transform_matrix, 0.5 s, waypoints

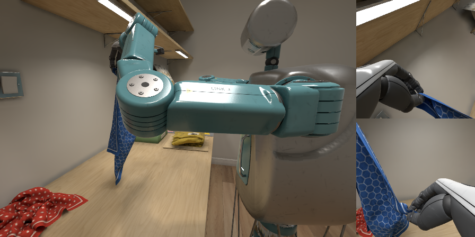R 547 -94 1019, 38 67 -64, 89 -44 7, 0, tips 16 42 123, 21 55 125, 4 54 124. L 608 -2 1246, 47 -33 -82, -67 47 -57, 0, tips 16 -42 122, 21 -56 124, 4 -55 124. Base. Camera 251 617 1220, 19 -96 -22, -98 -20 1
right matrix: 0.237 0.894 0.381 0.547 0.595 -0.443 0.670 -0.094 0.768 0.068 -0.637 1.019; gripper: 0.000; thumb: 0.016 0.042 0.123; index: 0.021 0.055 0.125; middle: 0.004 0.054 0.124
left matrix: -0.575 -0.673 0.466 0.608 -0.818 0.472 -0.329 -0.002 0.001 -0.570 -0.822 1.246; gripper: 0.000; thumb: 0.016 -0.042 0.122; index: 0.021 -0.056 0.124; middle: 0.004 -0.055 0.124
base: 0.000 0.000 0.000

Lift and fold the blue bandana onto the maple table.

right matrix: 0.195 0.909 0.367 0.550 0.537 -0.413 0.736 -0.090 0.820 0.053 -0.569 1.012; thumb: 0.016 0.050 0.120; index: 0.020 0.048 0.122
left matrix: -0.575 -0.664 0.478 0.600 -0.818 0.465 -0.338 -0.006 0.002 -0.586 -0.810 1.252; gripper: 0.001; thumb: 0.017 -0.049 0.120; index: 0.020 -0.050 0.122; middle: 0.004 -0.053 0.123
